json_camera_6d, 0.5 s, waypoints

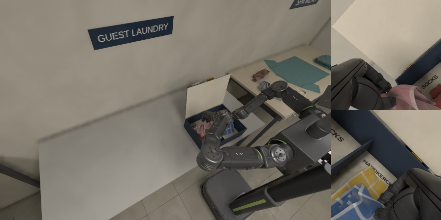R 511 97 1288, 1 72 70, -47 -61 64, 0, tips 12 28 104, 19 40 105, 4 42 106, -11 38 102, -23 60 92. L 285 72 1039, -8 60 80, 46 73 -50, 0, tips 12 -30 104, 18 -44 106, 4 -41 106, -10 -39 103, -23 -39 92. Base. Camera 1116, 5 -64 -77
{"right": {"position": [0.511, 0.097, 1.288], "rotation": [-0.883, 0.335, -0.328, -0.469, -0.611, 0.638], "gripper": 0.000, "thumb": [0.012, 0.028, 0.104], "index": [0.019, 0.040, 0.105], "middle": [0.004, 0.042, 0.106], "ring": [-0.011, 0.038, 0.102], "little": [-0.023, 0.060, 0.092]}, "left": {"position": [0.285, 0.072, 1.039], "rotation": [0.885, -0.328, 0.331, 0.460, 0.731, -0.504], "gripper": 0.000, "thumb": [0.012, -0.030, 0.104], "index": [0.018, -0.044, 0.106], "middle": [0.004, -0.041, 0.106], "ring": [-0.010, -0.039, 0.103], "little": [-0.023, -0.039, 0.092]}, "base": [0.000, 0.000, 0.000]}

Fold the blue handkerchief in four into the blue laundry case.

{"right": {"position": [0.507, 0.095, 1.296], "rotation": [-0.884, 0.334, -0.329, -0.468, -0.612, 0.637], "gripper": 0.000, "thumb": [0.013, 0.039, 0.101], "index": [0.017, 0.033, 0.102], "middle": [0.004, 0.038, 0.104], "ring": [-0.011, 0.039, 0.102], "little": [-0.023, 0.060, 0.091]}, "left": {"position": [0.285, 0.072, 1.039], "rotation": [0.885, -0.328, 0.331, 0.460, 0.730, -0.505], "gripper": 0.000, "thumb": [0.014, -0.042, 0.100], "index": [0.017, -0.037, 0.103], "middle": [0.004, -0.038, 0.104], "ring": [-0.010, -0.039, 0.102], "little": [-0.023, -0.039, 0.092]}, "base": [0.000, 0.000, 0.000]}
